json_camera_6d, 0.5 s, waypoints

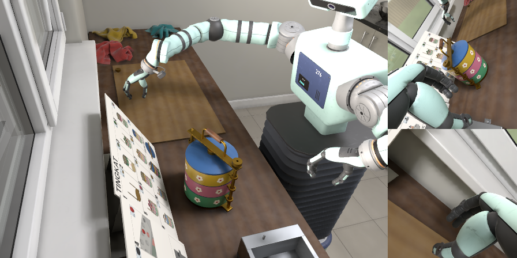R -220 -128 1170, -4 78 63, -99 4 -12, 37, tips 13 14 105, 18 64 105, 3 64 106. L 313 113 723, -13 75 65, 85 42 -31, 38, tips 13 -14 104, 18 -65 105, 4 -65 105. Base. Camera 796, 5 -78 -62
{"right": {"position": [-0.220, -0.128, 1.170], "rotation": [0.119, 0.626, -0.771, -0.992, 0.042, -0.118], "gripper": 0.037, "thumb": [0.013, 0.014, 0.105], "index": [0.018, 0.064, 0.105], "middle": [0.003, 0.064, 0.106]}, "left": {"position": [0.313, 0.113, 0.723], "rotation": [0.504, -0.519, 0.691, 0.855, 0.417, -0.310], "gripper": 0.038, "thumb": [0.013, -0.014, 0.104], "index": [0.018, -0.065, 0.105], "middle": [0.004, -0.065, 0.105]}, "base": [0.000, 0.000, 0.000]}

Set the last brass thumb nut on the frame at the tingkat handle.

{"right": {"position": [-0.289, -0.142, 1.259], "rotation": [0.022, 0.628, -0.778, -0.999, -0.022, -0.046], "gripper": 0.038, "thumb": [0.013, 0.014, 0.105], "index": [0.018, 0.064, 0.105], "middle": [0.003, 0.065, 0.106]}, "left": {"position": [0.313, 0.113, 0.724], "rotation": [0.504, -0.519, 0.691, 0.855, 0.416, -0.311], "gripper": 0.038, "thumb": [0.013, -0.014, 0.104], "index": [0.018, -0.065, 0.105], "middle": [0.004, -0.065, 0.105]}, "base": [0.000, 0.000, 0.000]}
